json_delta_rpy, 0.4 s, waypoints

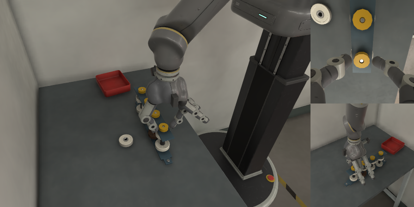R 505 171 122, 0 0 -100, -100 3 0, 36, tips 0 -31 176, 30 125 157, 0 29 178, -30 124 157. Base. Camera 725 641 629, -29 -72 -63, -94 35 2

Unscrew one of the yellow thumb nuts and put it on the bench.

{"arm": {"position": {"x": 0.5, "y": -0.5, "z": -0.2}, "rotation": {"roll": 0.1, "pitch": 0.0, "yaw": -0.2}, "grip": 0.21, "thumb": {"thumb_x": 0.0, "thumb_y": 3.5, "thumb_z": 0.0}, "index": {"index_x": 0.0, "index_y": -0.1, "index_z": 0.1}, "middle": {"middle_x": 0.0, "middle_y": -3.5, "middle_z": 0.0}, "ring": {"ring_x": 0.0, "ring_y": -0.1, "ring_z": 0.1}}, "base": {"forward": -0.1, "left": 0.0, "turn_left": 0.0}}
